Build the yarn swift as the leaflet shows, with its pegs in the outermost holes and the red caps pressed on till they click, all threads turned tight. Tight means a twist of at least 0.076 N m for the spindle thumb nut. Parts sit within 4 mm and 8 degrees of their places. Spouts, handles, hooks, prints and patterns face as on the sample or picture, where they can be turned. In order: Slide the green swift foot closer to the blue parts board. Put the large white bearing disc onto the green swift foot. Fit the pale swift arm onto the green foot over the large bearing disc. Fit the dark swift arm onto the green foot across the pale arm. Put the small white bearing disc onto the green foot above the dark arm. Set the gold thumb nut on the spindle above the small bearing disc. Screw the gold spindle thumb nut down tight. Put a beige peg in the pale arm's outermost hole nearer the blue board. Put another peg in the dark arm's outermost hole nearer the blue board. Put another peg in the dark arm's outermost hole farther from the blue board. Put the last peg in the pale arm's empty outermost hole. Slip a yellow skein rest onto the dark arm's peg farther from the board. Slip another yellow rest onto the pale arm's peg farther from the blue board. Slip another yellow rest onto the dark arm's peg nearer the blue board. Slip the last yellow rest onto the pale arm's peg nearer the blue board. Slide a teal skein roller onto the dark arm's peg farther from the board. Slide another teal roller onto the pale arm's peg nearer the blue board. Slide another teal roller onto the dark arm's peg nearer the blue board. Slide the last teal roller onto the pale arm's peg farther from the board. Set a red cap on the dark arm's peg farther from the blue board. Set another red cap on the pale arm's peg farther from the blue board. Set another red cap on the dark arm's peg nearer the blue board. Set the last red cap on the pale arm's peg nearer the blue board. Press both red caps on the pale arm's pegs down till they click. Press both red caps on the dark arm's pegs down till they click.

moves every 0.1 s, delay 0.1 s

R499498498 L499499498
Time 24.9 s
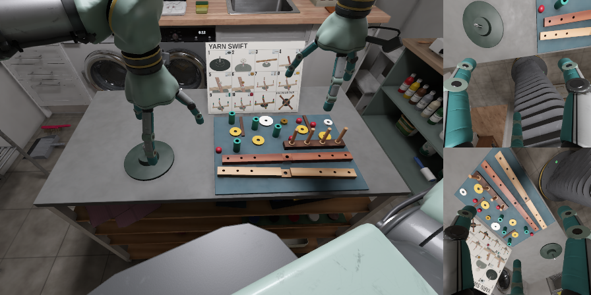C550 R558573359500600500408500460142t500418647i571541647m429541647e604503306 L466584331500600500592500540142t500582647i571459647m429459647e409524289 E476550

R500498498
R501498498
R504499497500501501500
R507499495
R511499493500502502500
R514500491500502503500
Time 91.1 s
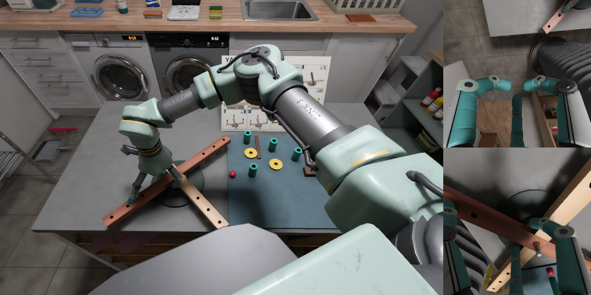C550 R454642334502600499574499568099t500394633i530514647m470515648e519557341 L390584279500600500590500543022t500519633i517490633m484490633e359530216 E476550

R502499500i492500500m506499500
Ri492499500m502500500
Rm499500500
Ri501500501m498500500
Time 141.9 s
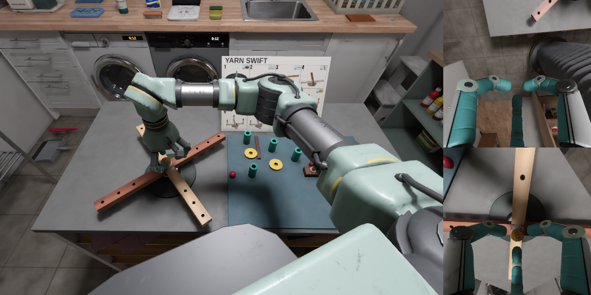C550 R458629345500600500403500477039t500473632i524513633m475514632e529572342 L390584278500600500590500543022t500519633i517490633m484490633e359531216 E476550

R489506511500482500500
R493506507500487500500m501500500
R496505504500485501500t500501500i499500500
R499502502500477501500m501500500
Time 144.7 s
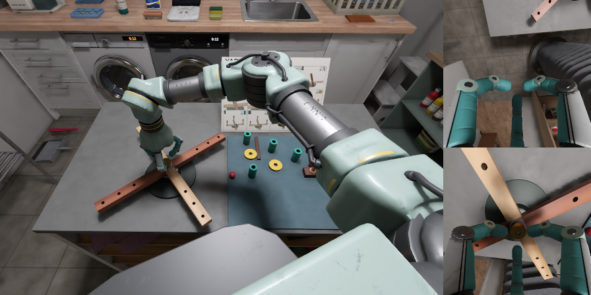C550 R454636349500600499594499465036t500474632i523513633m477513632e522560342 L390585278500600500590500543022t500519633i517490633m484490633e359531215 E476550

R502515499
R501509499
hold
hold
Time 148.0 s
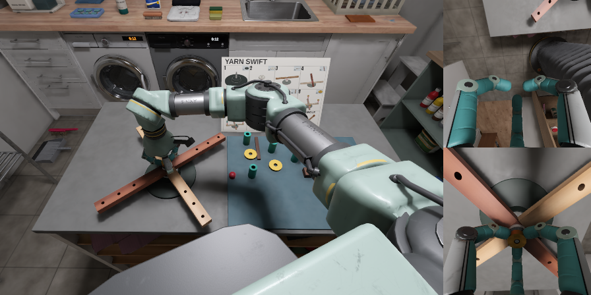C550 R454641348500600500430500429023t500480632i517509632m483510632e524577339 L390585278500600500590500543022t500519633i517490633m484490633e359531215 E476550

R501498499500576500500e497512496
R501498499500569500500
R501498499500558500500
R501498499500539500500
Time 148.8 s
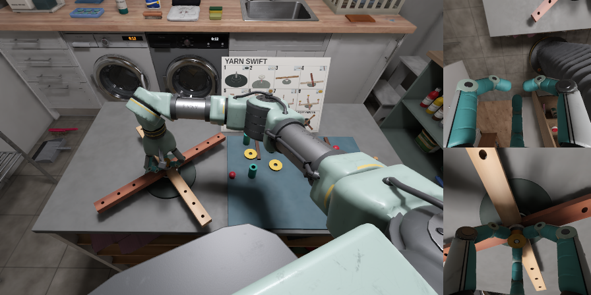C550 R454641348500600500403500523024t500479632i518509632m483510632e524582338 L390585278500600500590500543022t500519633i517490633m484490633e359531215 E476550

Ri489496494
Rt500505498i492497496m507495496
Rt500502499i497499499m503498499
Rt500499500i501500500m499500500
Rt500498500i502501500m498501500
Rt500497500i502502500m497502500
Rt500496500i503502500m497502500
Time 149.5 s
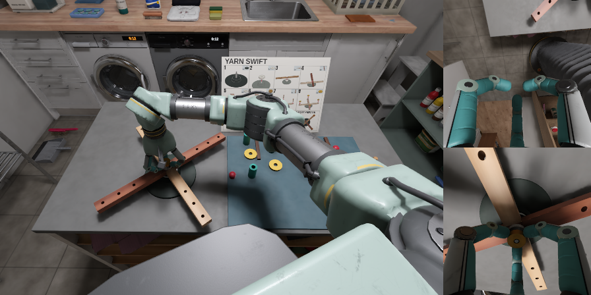C550 R454641348500600500403500524029t500477632i520509633m481511632e524582338 L390585278500600500590500543022t500519633i517490633m484490633e359531215 E476550

hold
Rt500499500i502502500m498501500
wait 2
Ri500501500
hold
R502499499500498500500
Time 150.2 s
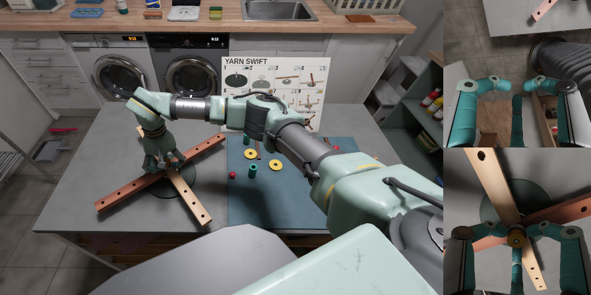C550 R454641348500600500403500524035t500475632i522512633m478513632e524582338 L390585278500600500590500543022t500519633i517490633m484490633e359531215 E476550

R502499499500486500500
R502499499500471500500
R501498500500452500500
R501498499500437500500
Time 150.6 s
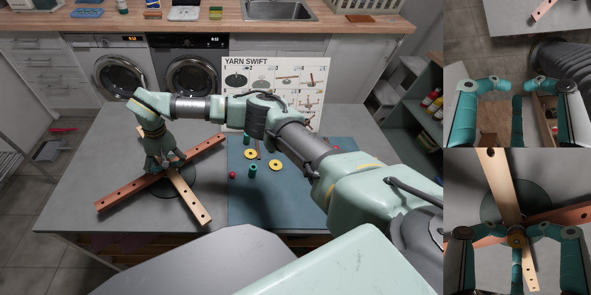C550 R454641348500600500400500509035t500475632i522513633m478513632e524581338 L390585278500600500590500543022t500519633i517490633m484490633e359531215 E476550

R501498500500427501500
R502498499500422501500
R502499499500421501500
R502499499500420500500
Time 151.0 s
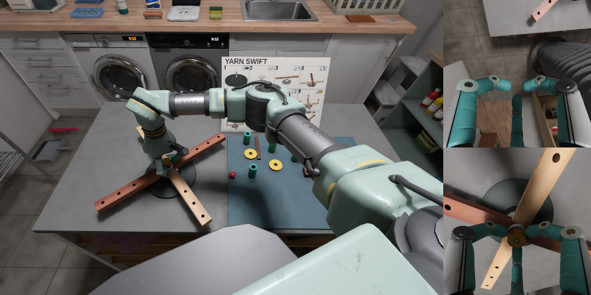C550 R454641348500600500420500440035t500475632i522513633m478513632e524576340 L390585278500600500590500543022t500519633i517490633m484490633e359531215 E476550

R501499500500420500500
R501498500500420500500
R501498500500420501500
R502498499500420501500
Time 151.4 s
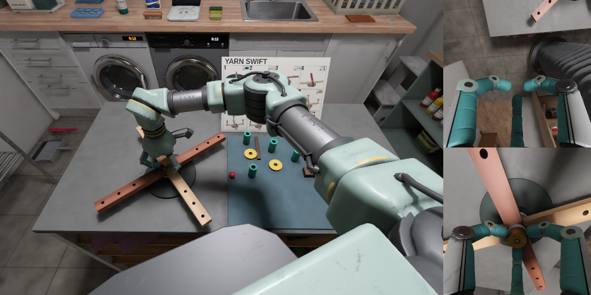C550 R454641348500600500490500400035t500475632i522513633m478513632e523570341 L390585278500600500590500543022t500519633i517490633m484490633e359531215 E476550

R502499499500420501500
R502498499500420500500
R501499499500420500500
R501498499500420500500
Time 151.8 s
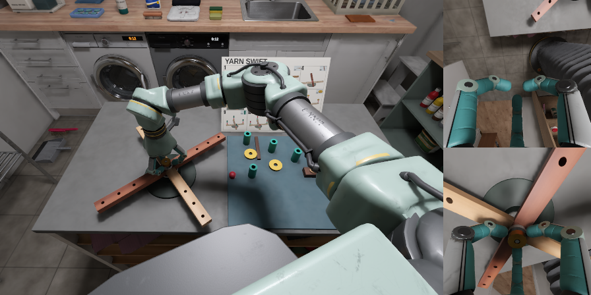C550 R454641348500600500567500425035t500475632i522513633m478513632e522565341 L390585278500600500590500543022t500519633i517490633m484490633e359531215 E476550

R501499499500420501500
R502498500500421501500
R502499499500429501500
R502498500500440500500
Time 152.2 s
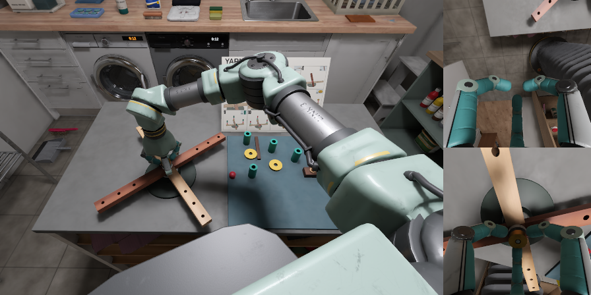C550 R454641348500600500600500498035t500475632i522513633m478513632e521560342 L390585278500600500590500543022t500519633i517490633m484490633e359531215 E476550

R502499499500459500500
hold
hold
R501498499
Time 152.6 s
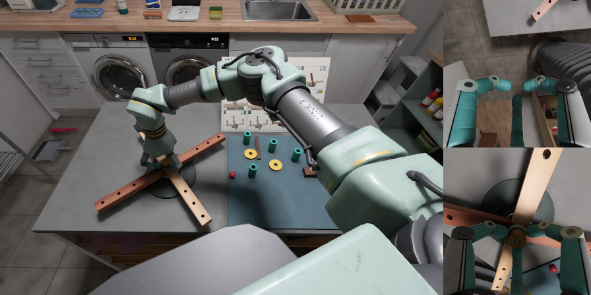C550 R454641348500600500591500542035t500475632i522513633m478513632e520558342 L390585278500600500590500543022t500519633i517490633m484490633e359531215 E476550

hold
hold
Rt500504500i496498500m503498500
Rt500505500m504498500
Ri495497500m504498500
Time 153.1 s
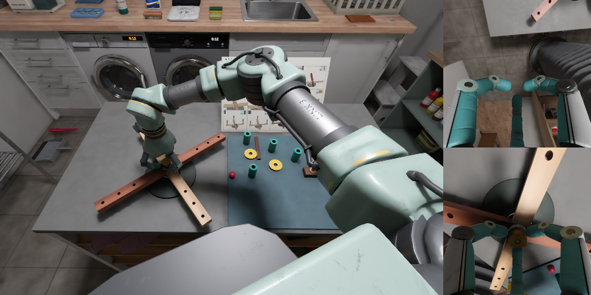C550 R454641348500600500591500542033t500475632i521512633m479512632e520558342 L390585278500600500590500543022t500519633i517490633m484490633e359531215 E476550

Rt500503500i495497500m504498500
Rt500503500i500500499m500499500
Rt500499499i497499498m502499498
Rt500502498i493496496m506496496
Rt500505496i489494493m510494493
R501499499500501500500t500504498i492495495m508496496
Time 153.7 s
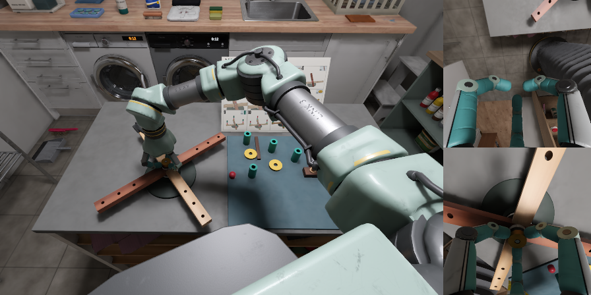C550 R454641348500600500591500542025t500479632i518510633m482510632e520558342 L390585278500600500590500543022t500519633i517490633m484490633e359531215 E476550

R501498499500507500500
R501498499500515500500i493496496
R501498499500526500500e501509499
R501498499500536500500t500504498i492496496
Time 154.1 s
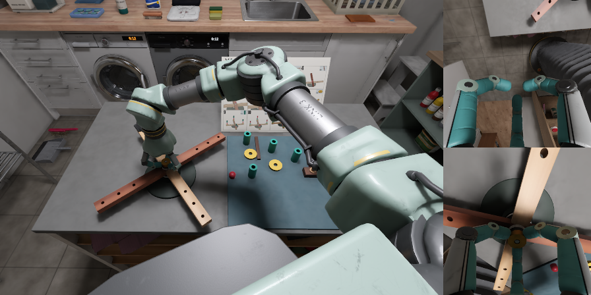C550 R454641348500600499594500535024t500480632i518509632m483510632e520558342 L390585278500600500590500543022t500519633i517490633m484490633e359531215 E476550

R501498499500548500500t500505497i490496494m507494495
R501499499500559500500i488497493m508493494
R502499499500567500500t500506497i487497493m508492494
R502498499500571500500m507490494
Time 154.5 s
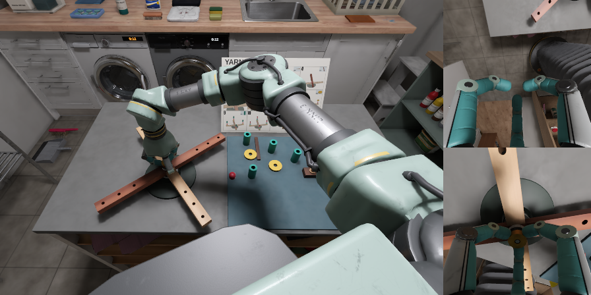C550 R454642348500600499599500487024t500480631i519506632m485513632e521562341 L390585278500600500591500543022t500519633i517490633m484490633e358531215 E476550

R502498498500573500500i486501494m506487494
R501498498500572499500i485504494m505486494
R501498498500566499500
R500498498500555500500i486506495m503484494
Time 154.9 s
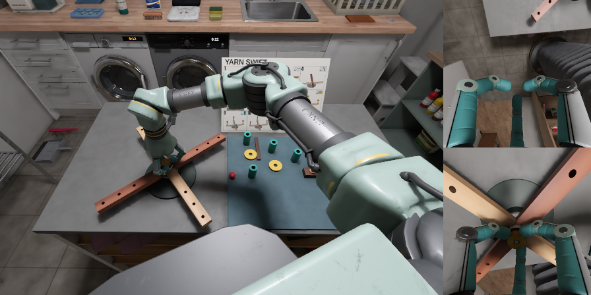C550 R454642349500600499565500424023t500480632i518502631m488516631e523565341 L390585278500600500590500543022t500519633i517490633m484490633e358531215 E476550

R500498497500538500500t500506496i487508495m501481494
R498498498501522500500
Ri490506496
hold
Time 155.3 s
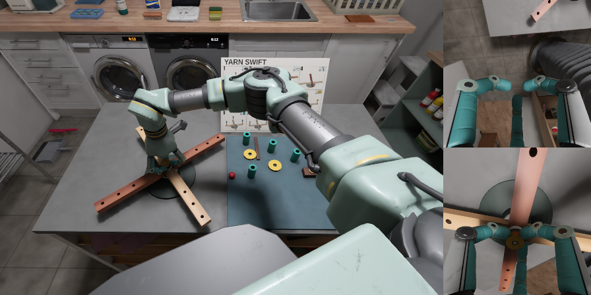C550 R454642348500600499531499405022t500479632i516505631m489517631e523567341 L390585278500600500590500543022t500519633i517490633m484490633e358531215 E476550

hold
hold
R499498500500507500500
R499498501500516500500
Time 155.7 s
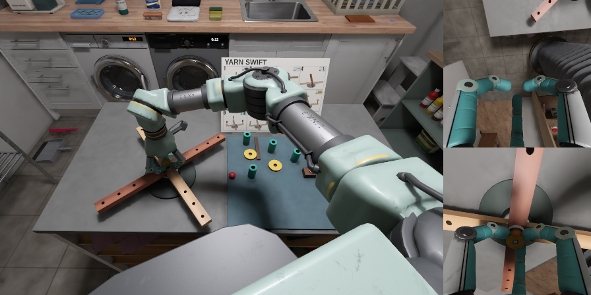C550 R454642348500600500528500404022t500479632i515509631m488514631e523568341 L390585278500600500590500543022t500519633i517490633m484490633e358531215 E476550

R499498501500530500500
R499498501500541500500
R499498501500550500500
R500499501500551500500
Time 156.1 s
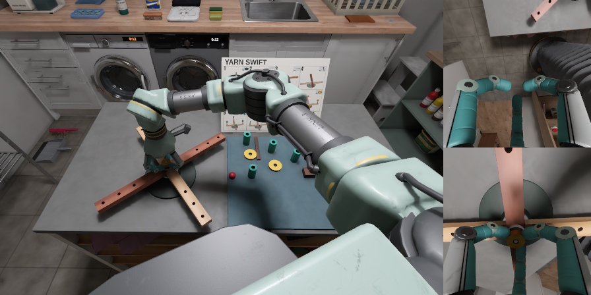C550 R454642348500600499501499400023t500479632i516508631m488514631e523569341 L390585279500600500590500543022t500519633i517490633m484490633e358531216 E476550

R500499500501540500500
R501499501501525500500
hold
Ri487500495m504488495
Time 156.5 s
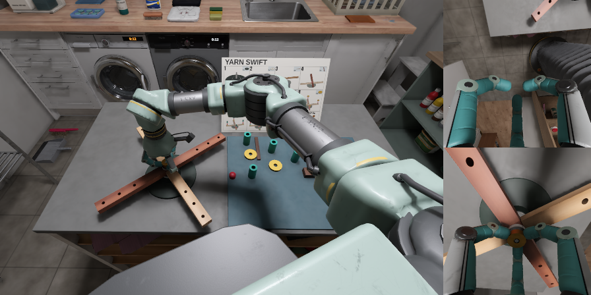C550 R454642348500600500462500407023t500479632i517510632m485510631e523571341 L390585279500600500590500543022t500519633i517490633m484490633e359531216 E476550

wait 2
Rt500506497i491498496m505494497
Rt500502499i496500499m501497499
Rt500499500i500501500m499500500
Rt500498500i501502500m498500500
Rt500496500i502502500m497500500
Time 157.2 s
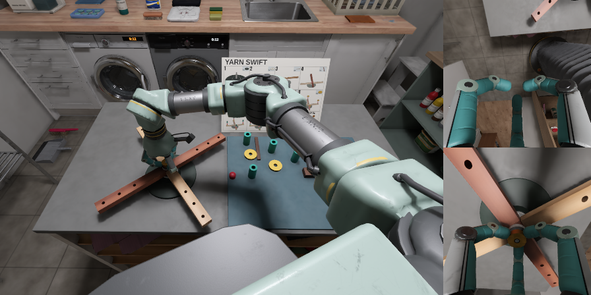C550 R454642349500600500460500408025t500479632i519509632m484512632e523571341 L390585279500600500590500543022t500519633i517490633m484490633e359531216 E476550

Rt500496500i503503500m497500500
Rm497500500
hold
Rm498501500
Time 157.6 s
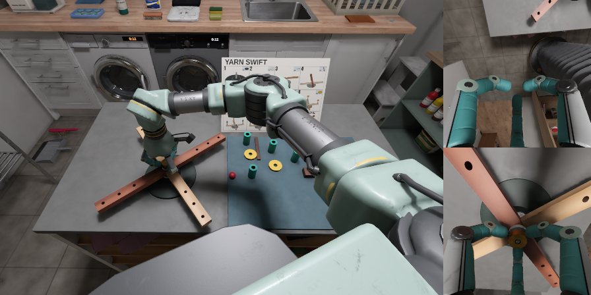C550 R454642349500600500460500408033t500474632i522512632m481512632e523571340 L390585278500600500590500543022t500519633i517490633m484490633e359531215 E476550

Rm498501500
Rm498500500
R501498499
R501497499
R502492499t500500501
R504484499
R513472500500499500500
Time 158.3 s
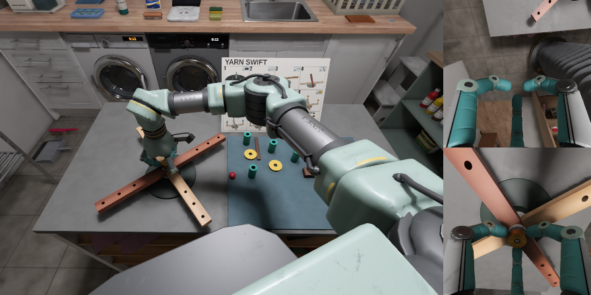C550 R454641348500600500460500408035t500474632i522513632m478513632e524571341 L390585278500600500590500543022t500519633i517490633m484490633e359531215 E476550

R525462500500497500500
R543461500500495500500
R559467500500494500500
R572478500500493500500
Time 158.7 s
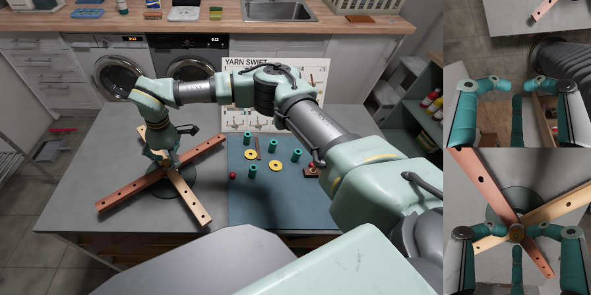C550 R459633349500600500462500408035t500474633i522513632m478513632e530565343 L390585278500600500590500543022t500519633i517490633m484490633e359531215 E476550

R578487500499492500500
R581493500499492500500
R581496500499492500500
R580497500500492500500
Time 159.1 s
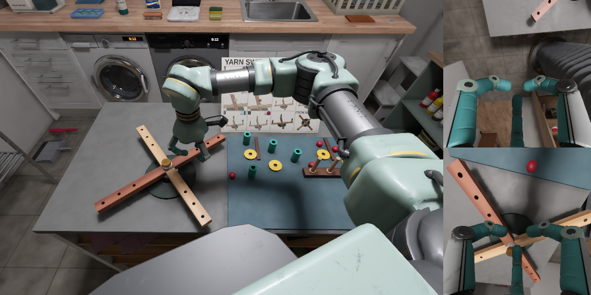C550 R480627349500600500469500405035t500474633i522513632m478513632e551561345 L390585278500600500591500543022t500519633i517490633m484490633e358531215 E476550

R580498499500492500500
R580498499500491500500
R581498499500492500500
R581498500500492499500
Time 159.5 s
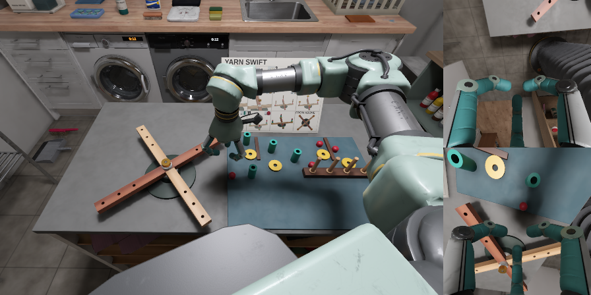C550 R504627349499600500477500403035t500474633i522513632m478513632e574559341 L390585278500600500590500543022t500519633i517490633m484490633e358531215 E476550

R581498500500492499500
R580498500500491499500
R580498499499491500500
R580498499500492500500
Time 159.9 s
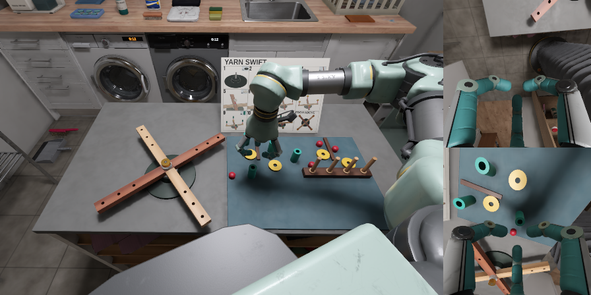C550 R531627350500600500487500401035t500474633i522513632m478513632e600556328 L389585279500600500590500543022t500519633i517490633m484490633e358531215 E476550

R580497499500492500500
R579497500500492500500
R578498500500492500500
R571501500500493500500
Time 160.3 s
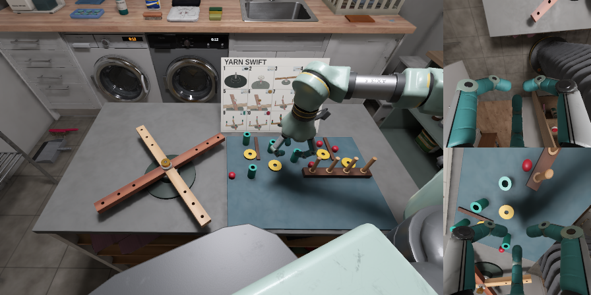C550 R555626350499600500495500400035t500474633i522513632m478513632e617554313 L389585279500600500590500543022t500519633i517490633m484490633e358531216 E476550

R561504499500494499500
R544507499500495499500
R528509499
R514507499
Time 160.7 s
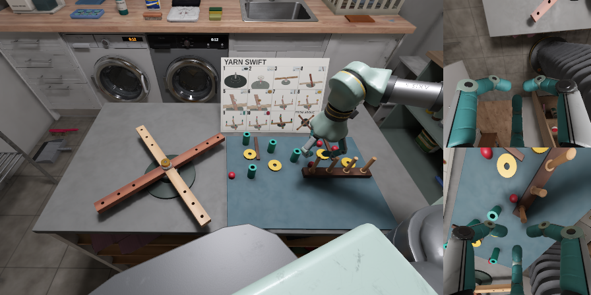C550 R571627350500600499501499400035t500474633i522513632m478513632e623554304 L389585279500600500590500543022t500519633i517490633m484490633e358531216 E476550

hold
hold
hold
hold
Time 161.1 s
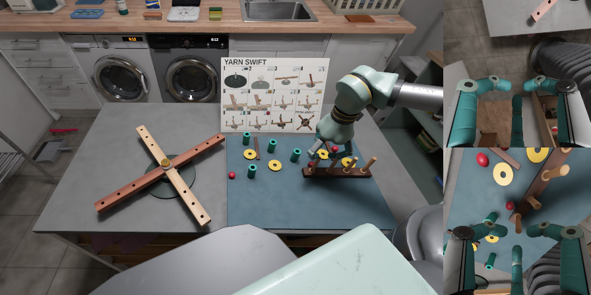C550 R575629350500600499503499400035t500474633i522513632m478513632e624554302 L389585279500600500590500543022t500519633i517490633m484490633e358531216 E476550

hold
hold
R499499499
R498499499
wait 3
